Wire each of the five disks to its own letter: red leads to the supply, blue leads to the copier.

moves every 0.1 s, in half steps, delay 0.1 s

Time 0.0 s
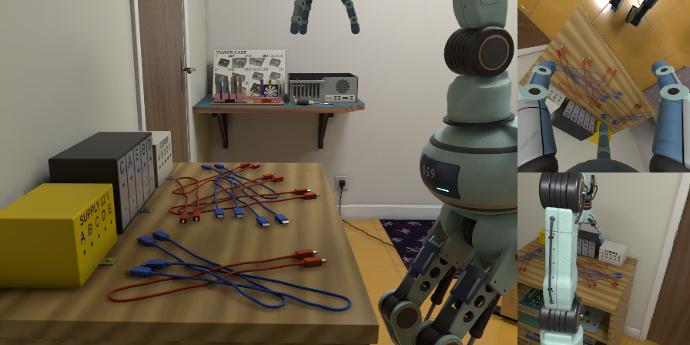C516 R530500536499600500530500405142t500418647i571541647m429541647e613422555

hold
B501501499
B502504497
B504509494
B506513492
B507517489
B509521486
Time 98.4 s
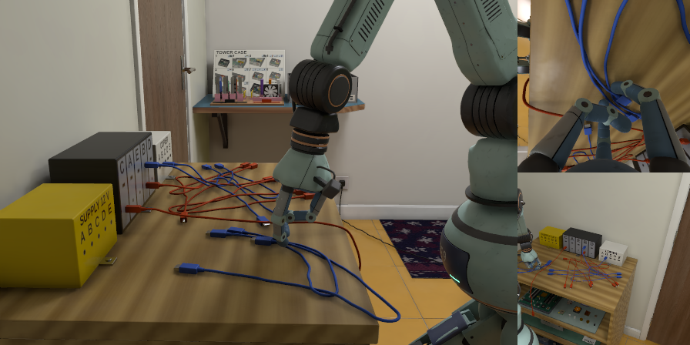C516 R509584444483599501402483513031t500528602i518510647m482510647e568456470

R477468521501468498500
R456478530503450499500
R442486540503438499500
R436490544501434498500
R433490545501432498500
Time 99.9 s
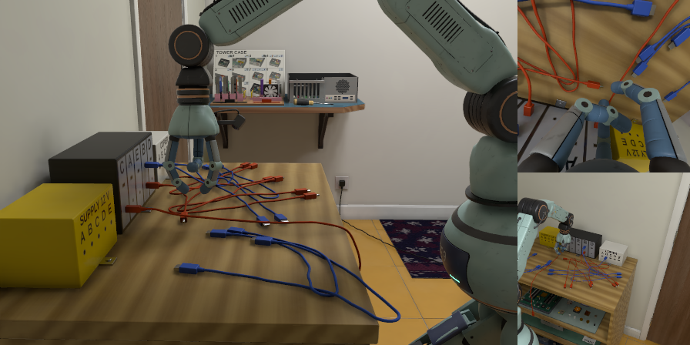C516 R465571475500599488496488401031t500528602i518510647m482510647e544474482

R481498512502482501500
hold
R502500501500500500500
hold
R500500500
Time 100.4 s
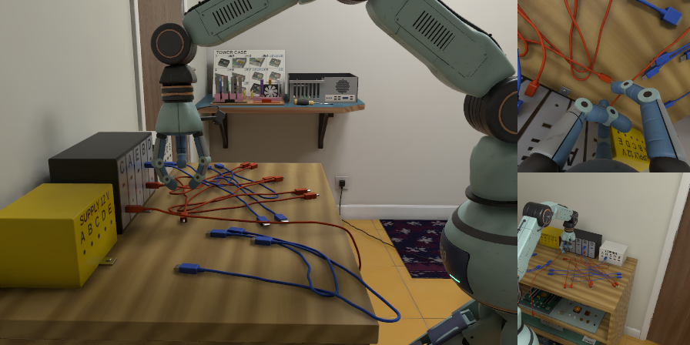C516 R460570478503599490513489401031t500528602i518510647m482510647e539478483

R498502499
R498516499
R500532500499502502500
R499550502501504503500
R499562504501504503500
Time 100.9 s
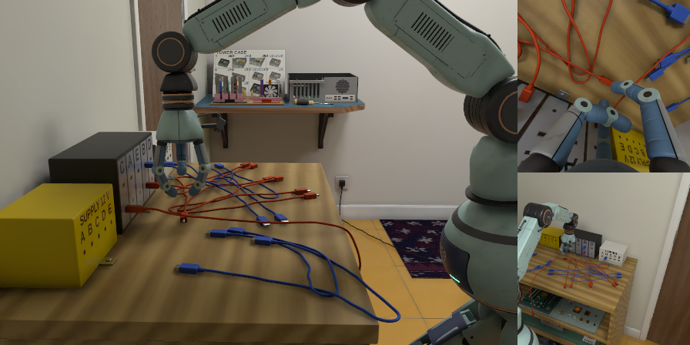C516 R460575478502599489512489401031t500528602i518510647m482510647e539479483

R499556502
R499540502500502500500
R499520502
hold
hold
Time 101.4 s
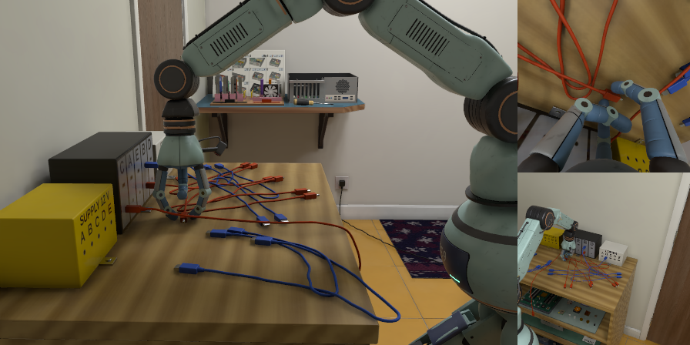C516 R459586479501599490510490401031t500528602i518511647m482511647e535484484

Rm499500500
Ri500500499
R500500500
R500498500m499499500
hold
Ri500500501
hold
Rm501501500
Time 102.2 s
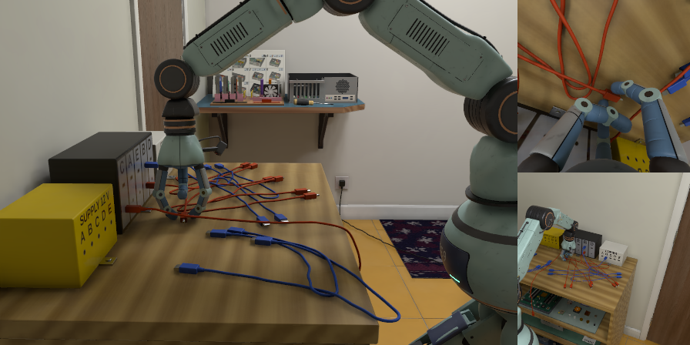C516 R459586479501599490510490401031t500528602i518511646m481510646e536484484

R500500500i497498500m504499500
Ri485491493m515492494
Ri483490491m517490491
Ri484491490m516491490
Ri483494489m517493489
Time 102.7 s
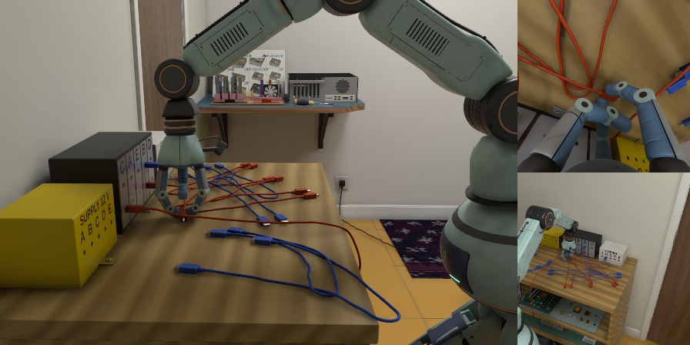C516 R459586479501599490510490401020t500528602i512503644m488503644e536484484

Ri482496490m517496490
Ri483498491m517498491
Rt500500498
hold
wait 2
R499482502
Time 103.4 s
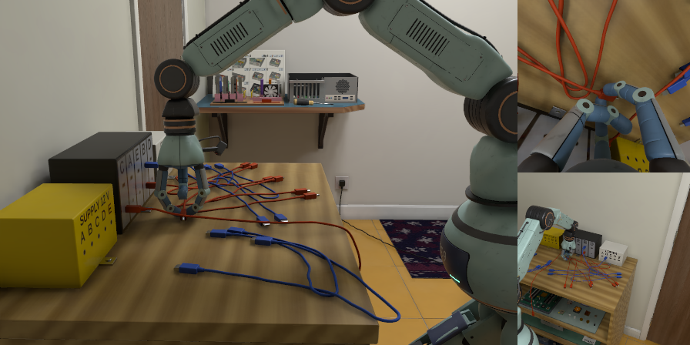C516 R459586479501599490510490401019t500528601i512501642m488501643e536484484

R499462504
R498442499
R496432488500504500500
R492450459497522501500
R490482430493540502500
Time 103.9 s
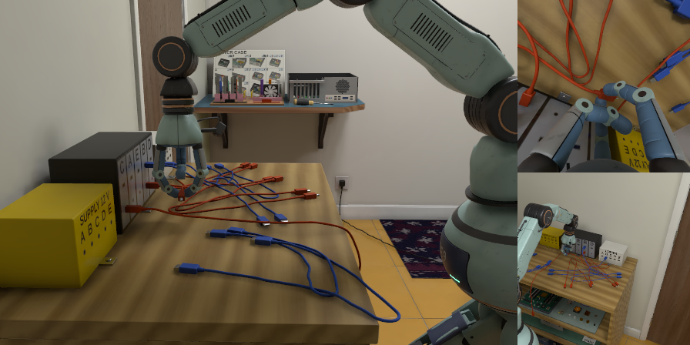C516 R459574478501599490509490401019t500528601i512501642m488501643e539479483

R488502408491548501500
R487510399493550502500
R487512399493550502500
R488512397490548503500
R489510395493538502500
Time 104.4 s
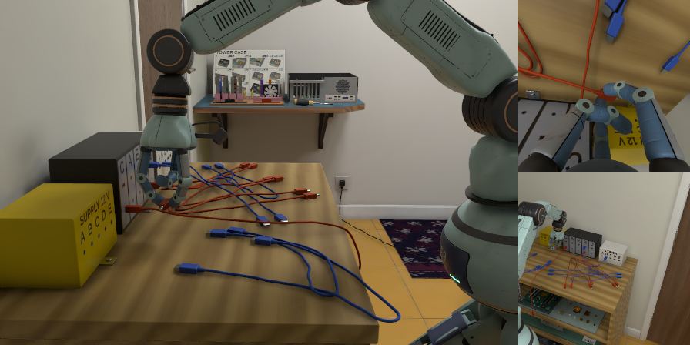C516 R456573454494599485467483407019t500528600i512501642m488501643e539479474

R489504395496526500500
R486500396497514501500
R486498396
R483496397
R483496406497504501500
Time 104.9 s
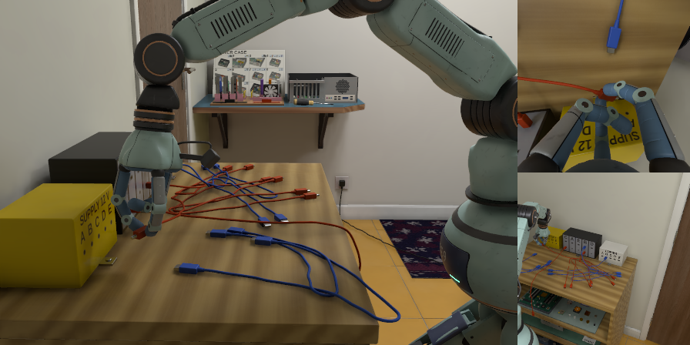C516 R452574425489598483448480417019t500528601i512501642m488501643e537486462

R487498444497528503500
R492500486499556504500
R496500511499568504500
R495504519498568506500
R493504523498568506500
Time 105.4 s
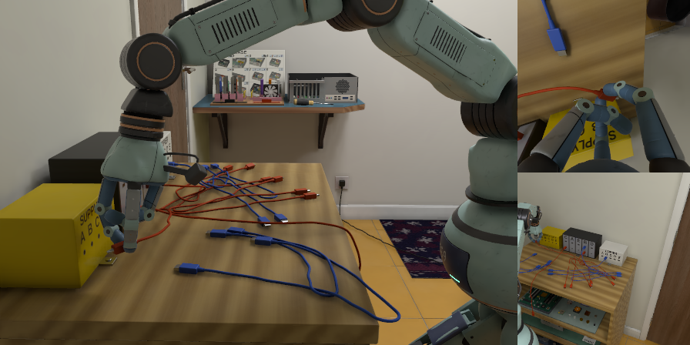C516 R449574413482598487423478440019t500528600i512501642m488501643e536490455

R493504525499568504500
R491506522499566504500
R489506517499558504500
R484510515499540502500
R481514512499518502500
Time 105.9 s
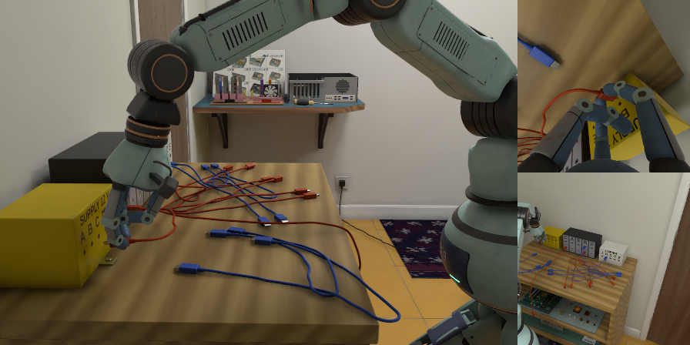C516 R446575419474596499404474495019t500528601i512501642m488501643e538488454

R486510508
hold
hold
R497500501503500503500
R493500502504500506500
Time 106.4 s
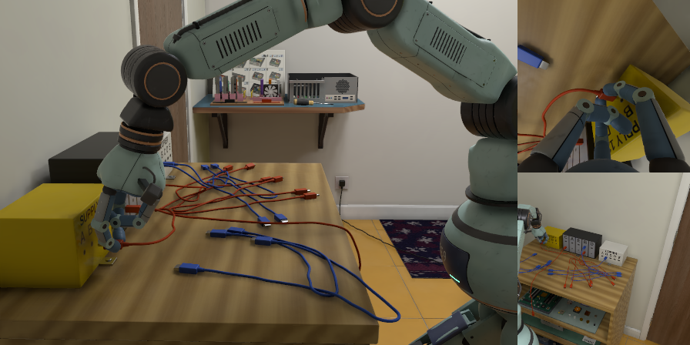C516 R444577421473596501404473503019t500528600i512501642m488501643e536491454

R491500501t500500501
R491500501
R493500502t500500502
R494500500
R494500500501502503500
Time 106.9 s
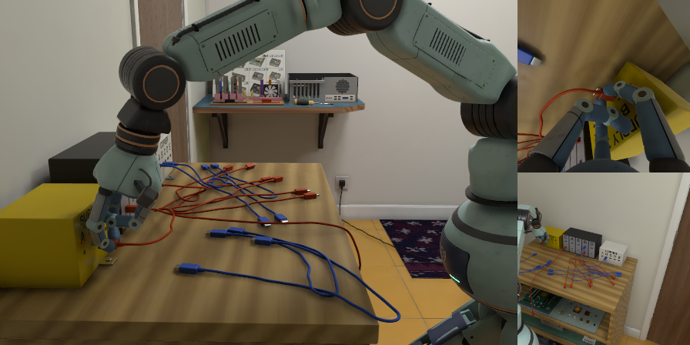C516 R441577421470595503405470503019t500528602i512501642m488501643e535492454

R494500500500502506500
R494500500499500508500
R493500502500500511500
hold
hold
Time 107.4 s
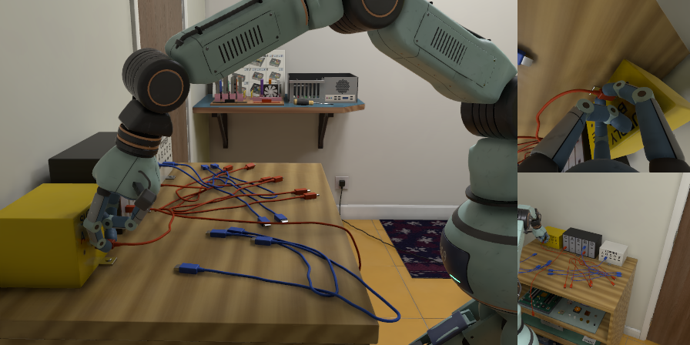C516 R440577421465594503406465503019t500529603i511500642m488500642e536491454

hold
R494500500501500509500
R489502500501500520500
R487502499502500524500
R487500499500498522500
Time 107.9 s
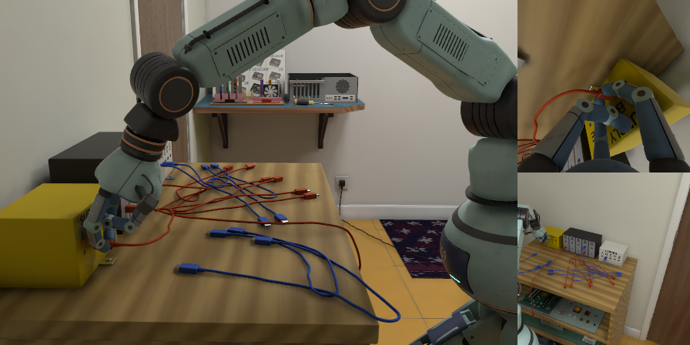C516 R439577421458591504409458503019t500528603i511498642m488498642e538488454

hold
R494500500500500504500
R498500499
R503502499
R506502500
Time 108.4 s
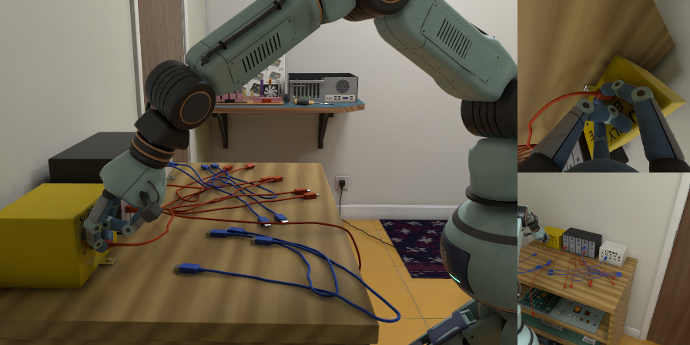C516 R438577421449586504414449503019t500529603i511498641m488498641e539486454

R509502499
hold
hold
hold
Ri502503499m499503498
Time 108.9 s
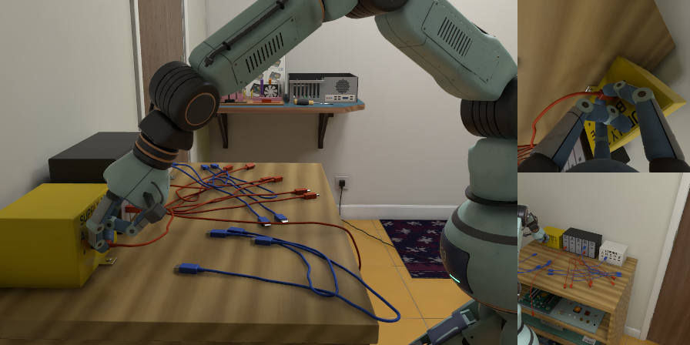C516 R439578421449586504414449503018t500528603i511501642m488501643e540485454

Rt500500498i508504499m492504499
Ri508504499m492504499
Ri508504498m492504498
Ri506505502m494506502
Ri502505504m499505504
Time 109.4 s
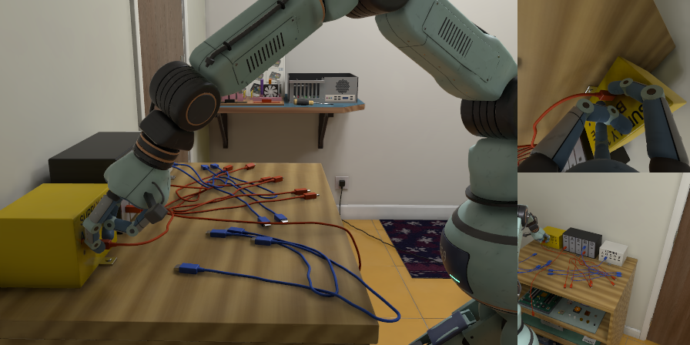C516 R439578421449586504414449503031t500528601i519506640m479506641e540485454

Rt500500501i497503504m504502504
Ri497502503m504501503
Rt500500502i498501502
Rt500500501m501501501
Ri499500501
hold
R502498501
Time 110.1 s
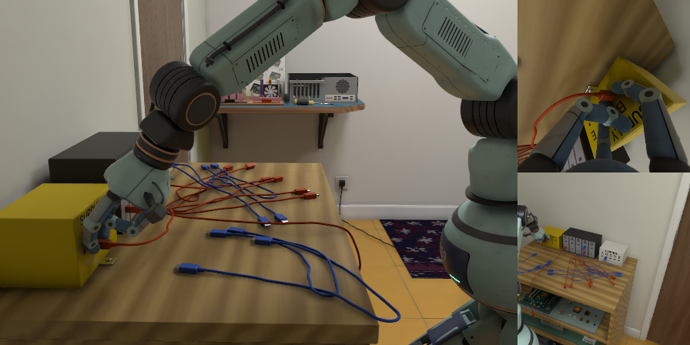C516 R439578421449586504414449503032t500529602i519511646m481511646e540485454

R506484502
R511468504500502500500
R524464516499514497500
R535470531498530495500
R547484550496548494500
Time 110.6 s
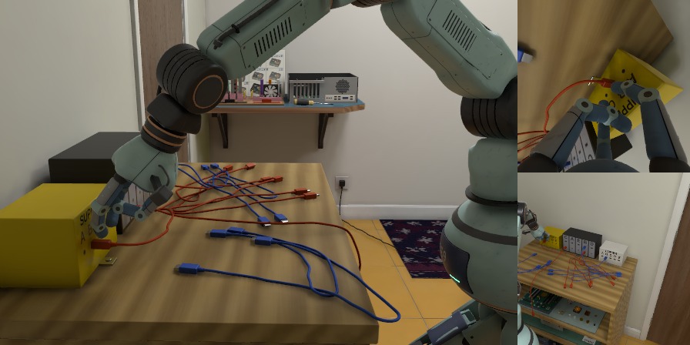C516 R443571424451587507414450510031t500529602i518510647m481511646e543481455

R556494566492562493500
R561498575492568493500
R563500577493568491500
R561500575493568491500
R561500577493568491500
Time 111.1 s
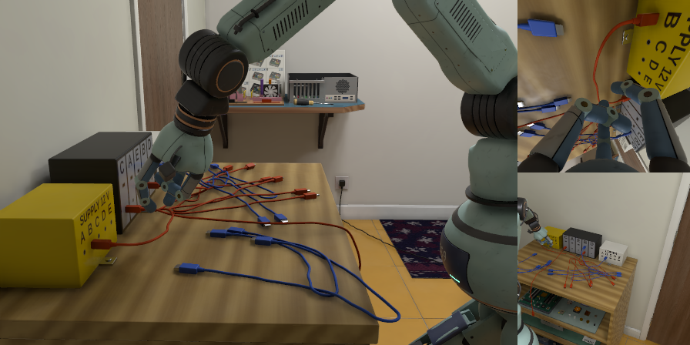C516 R460570443466591525432458560031t500529602i518510647m481511646e549472460

R561500577493568491500
R560500579493568491500
R562500579493570491500
R561500577492568493500
R563500577493568497500
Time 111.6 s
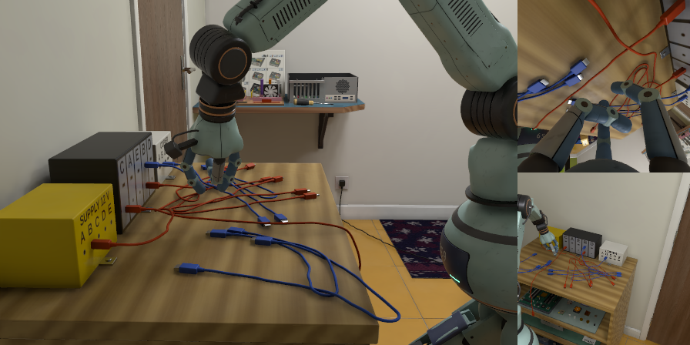C516 R477570465492595531480468593031t500529602i518510647m481511646e552467468

R563500577492566503500
R562500579492568505500
R564500580492568505500
R564500580492568505500
R564498580492568505500
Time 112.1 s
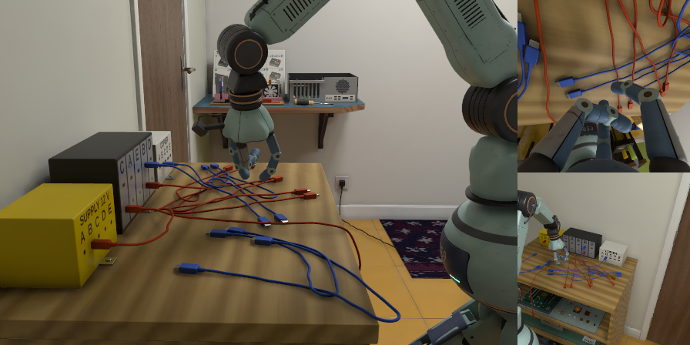C516 R495570486507597523542477588031t500529602i518510647m481511646e560460478

R562498579492566505500
R563500577492566505500
R561500575492564505500
R557500569493558506500
R544500553497546503500
